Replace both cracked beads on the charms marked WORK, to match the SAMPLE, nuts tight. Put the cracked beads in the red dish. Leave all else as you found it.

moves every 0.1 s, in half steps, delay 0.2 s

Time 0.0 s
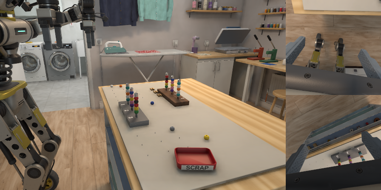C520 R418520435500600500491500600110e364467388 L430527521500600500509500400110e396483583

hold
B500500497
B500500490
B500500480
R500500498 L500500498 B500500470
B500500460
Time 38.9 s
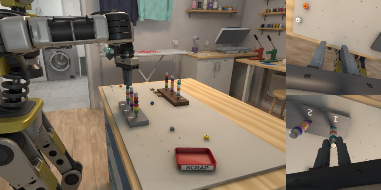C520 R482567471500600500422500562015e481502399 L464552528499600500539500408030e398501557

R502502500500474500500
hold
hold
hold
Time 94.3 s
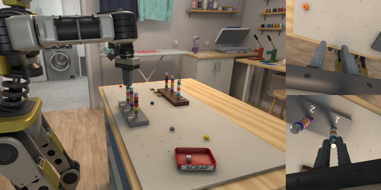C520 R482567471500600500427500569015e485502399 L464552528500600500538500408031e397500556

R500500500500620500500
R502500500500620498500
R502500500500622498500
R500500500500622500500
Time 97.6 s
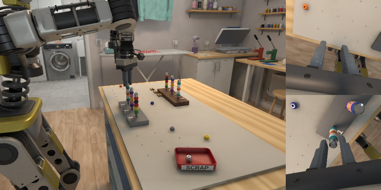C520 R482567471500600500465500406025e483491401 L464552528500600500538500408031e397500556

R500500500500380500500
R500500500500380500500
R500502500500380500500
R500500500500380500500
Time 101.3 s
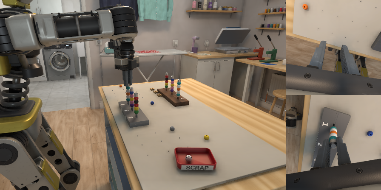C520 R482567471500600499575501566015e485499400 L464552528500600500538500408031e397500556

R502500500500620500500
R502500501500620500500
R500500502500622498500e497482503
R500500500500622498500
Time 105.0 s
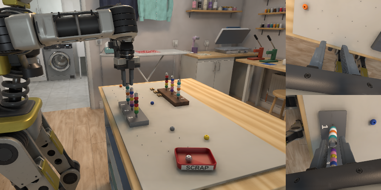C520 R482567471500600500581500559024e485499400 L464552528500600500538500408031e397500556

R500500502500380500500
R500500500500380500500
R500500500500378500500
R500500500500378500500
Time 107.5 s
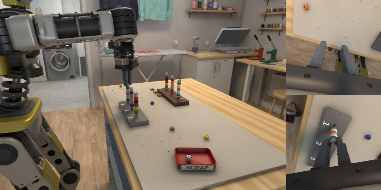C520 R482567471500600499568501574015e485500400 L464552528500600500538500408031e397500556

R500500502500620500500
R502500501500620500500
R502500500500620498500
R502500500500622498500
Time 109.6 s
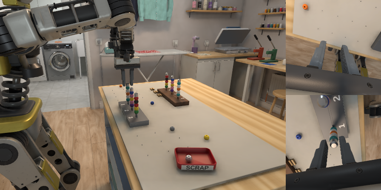C520 R482567471500600500405500470025e482489402 L464552528500600500538500408031e397500556

R500500500500380500500
R500500500500380500500
R500500500500380500500
R500500500500380500500
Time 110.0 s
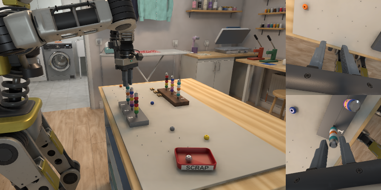C520 R482567471500600500455500411025e483492401 L464552528500600500538500408031e397500556

R500500500500378500500
R502500500500378500500
R500500500500380500500
R500500500500380500500
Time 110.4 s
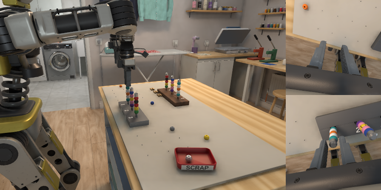C520 R482567471500600500541500409025e484495401 L464552528500600500538500408031e397500556

R500500500500380500500
R500500500500380500500
R500500500500378500500e501502496
R500500500500378500500
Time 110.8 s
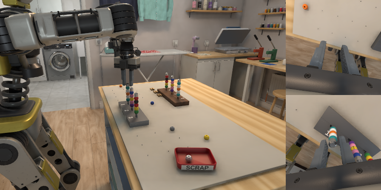C520 R482567471500600500597500474025e484498400 L464552528500600500538500408031e397500556

R500500500500380500500
R500502500500380500500
R500500500500378502500
R500500500500378500500
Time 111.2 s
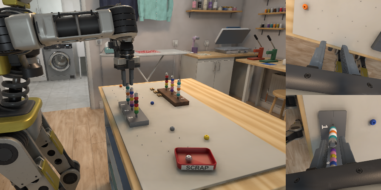C520 R482567471500600500581500559025e485499400 L464552528500600500538500408031e397500556

R500500500500380500500
R498500500500380500500
R500500500500380500500
R500500500500380500500
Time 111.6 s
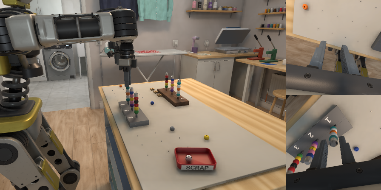C520 R482567471500600500504500600025e485501399 L464552528500600500538500408031e397500556

R500500500500380500500
R500500500500378500500
R500500500500386500475
R500500500500428500500
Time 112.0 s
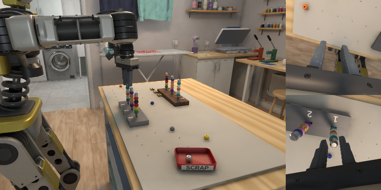C520 R482567471500600500425500567025e485502399 L464552528500600500538500408031e397500556

hold
hold
hold
hold
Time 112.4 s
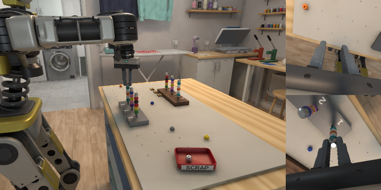C520 R482567471500600500402500518015e485503399 L464552528500600500538500408031e397500556

R500500500500550498500e499488502
R500500500500598498500
R500500500500618500500
R502500500500620500500
R502500500500622500500
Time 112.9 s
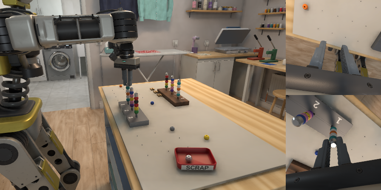C520 R482567471500600500414500551014e485501399 L464552528500600500538500408031e397500556

R502500500500622500500
R502500500500620500500
R500500500500620500500
R500500500500620498500
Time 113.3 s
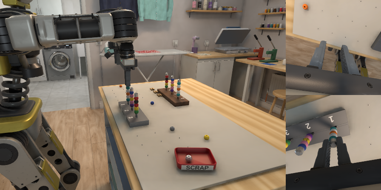C520 R482567471500600500486500599014e485501399 L464552528500600500538500408031e397500556

R500500500500620498500e498484500
R500500500500622500500
R500500500500622500500
R500500500500620500500
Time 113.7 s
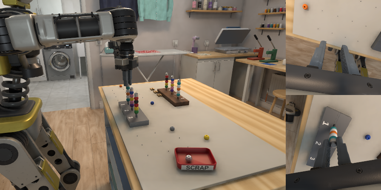C520 R482567471500600500568500574014e485499400 L464552528500600500538500408031e397500556

R500500500500620498500
R502500500500622498500
R502500500500622498500
R502500500500620500500
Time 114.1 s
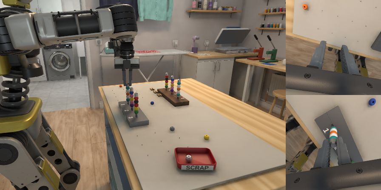C520 R482567471500600500600500494014e484498400 L464552528500600500538500408031e397500556

R500500500500620500500
R500500500500622498500e496482507
R500500500500622498500
R500500500500622500500
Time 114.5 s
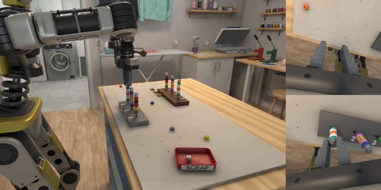C520 R482567471499600500558500419014e484496400 L464552528500600500538500408031e397500556

R500500500500622500500
R500500500500624500500
R500500500500624500500
R500500500500622500500
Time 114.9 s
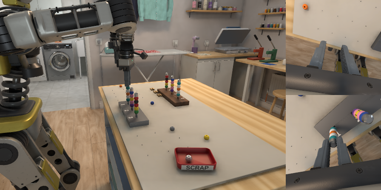C520 R482567471500600500474500404015e483493401 L464552528500600500538500408031e397500556

R500500500500614500500
R500500500500574500500
hold
hold
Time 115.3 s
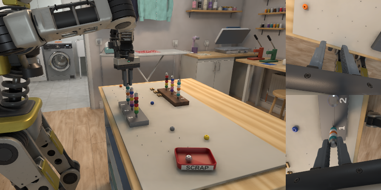C520 R482567471500600500409500458015e483490402 L464552528500600500538500408031e397500556

R500500500500502500500
hold
hold
R500500500500500500515
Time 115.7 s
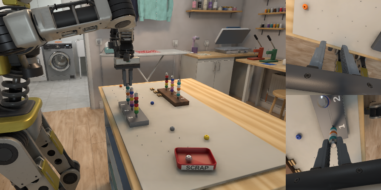C520 R482567471500600500405500470015e482490402 L464552528500600500538500408031e397500556

hold
hold
hold
hold
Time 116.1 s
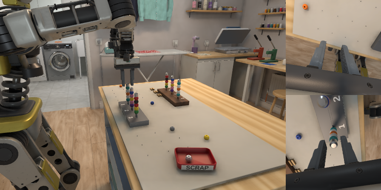C520 R482567471500600500405500470030e482490402 L464552528500600500538500408031e397500556

hold
R500476500 L505500480500508500500
R501452496 L512500458500518500500
R510444473e500462467 L520502437500526500500
R518454446e505462443 L524502424500532500500
R526470421 L527502417500534500500
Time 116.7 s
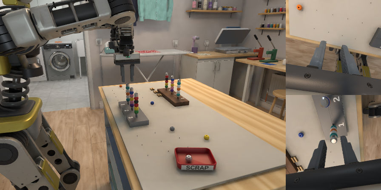C520 R482561470500600500405500470030e482487401 L465552522500600500530500405031e400500555

R528486406 L526502415500534500500
R531494400 L526502415500536500500
R531496400 L527502417500536500500
R531496400 L527502417498536500500
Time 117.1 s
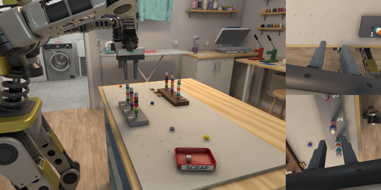C520 R487555452500600500405500470030e484481386 L471552505500600500505500400031e413499551

R531496400 L527502417498536500500
R533494399 L526502415500534500500
R533494399 L526502415500534500500e560496444
R531494400 L527502417500536498500e554494443
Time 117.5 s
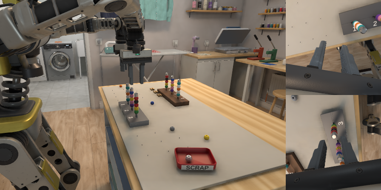C520 R494554431500600500405500470030e483481364 L477553487499600500478500402031e427499542

R529494402 L527502417500536498500e553496438
R530496404 L527502417500536500500e550500434
R527496411 L525504418498534500500e545504433
R522496431 L523510426498534500500e537508439
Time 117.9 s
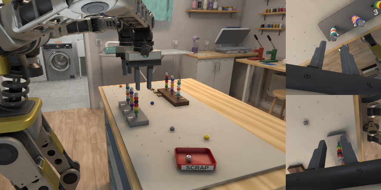C520 R501553410500600500405500470030e477483345 L483553469500600501453500412031e440498529

R515496453500500500500 L519516442500532498500e527508450
R508500475 L512524466500524498500
L504526484500516500500
L501516496
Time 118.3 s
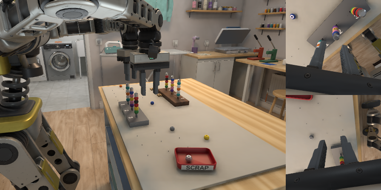C520 R505552396500600500405500470030e471486334 L487556454500600500433500425031e448500516

L500506500
L500500500500500498500
hold
hold
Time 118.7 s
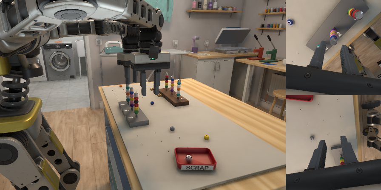C520 R505552396500600500405500470030e471486333 L487559453499600500430500429031e449502514

L500518500
L500538500
L500540500
L500528500
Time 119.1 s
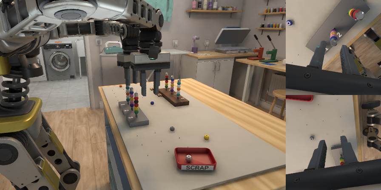C520 R505552396500600500405500470030e471486333 L487561453500600500430500429031e449502514

L500514500
hold
hold
L500500500500502500470
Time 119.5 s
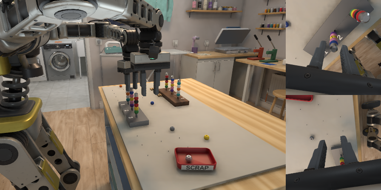C520 R505552396500600500405500470030e471486333 L487567453500600500430500429031e449505514

hold
hold
hold
hold
hold
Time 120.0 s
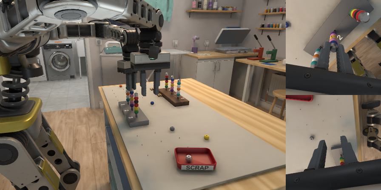C520 R505552396500600500405500470030e471486333 L487567453500600500429500429015e449505514

L500500500500450500500
L500500500500400500500
L500500500500380500500
L500500500500380500500
L500500500500380500500
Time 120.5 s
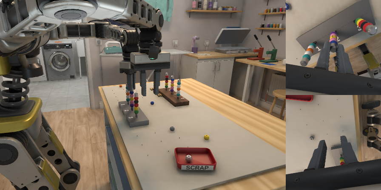C520 R505552396500600500405500470030e471486333 L487567453500600500468500405015e449506514

L500500500500378500500
L500500500500378500500
L502500500500380500500
L502500500500380498500
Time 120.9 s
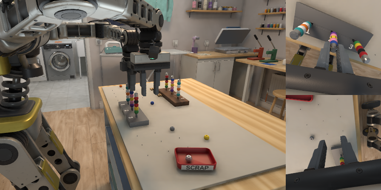C520 R505552396500600500405500470030e471486333 L487567453499600500554500416015e449506514

L500500500501378498500e500492502
L500500500502378500500
L502500500500380500500
L500502500500380500500
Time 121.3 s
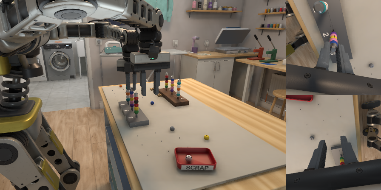C520 R505552396500600500405500470030e471486333 L487566453500600500599500489015e449506514

L500500500501380498500
L500500500501380498500
L502502500502378500500
L502502501500378500500
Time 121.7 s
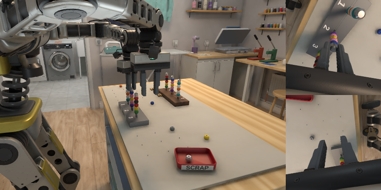C520 R505552396500600500405500470030e471486333 L487566453500600500571500570015e449505514

L500502502500380500500
L500502500502380500500
L500502500502378500500
L500502500502378500500e502494500
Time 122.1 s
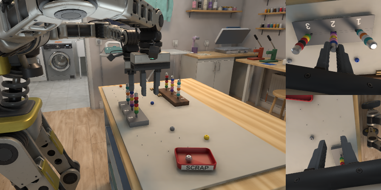C520 R505552396500600500405500470030e471486333 L487566453500600499490501599015e449506514

L500502502500380500500
L500502500500380500500
L500502500500378500500
L500502500502380500500
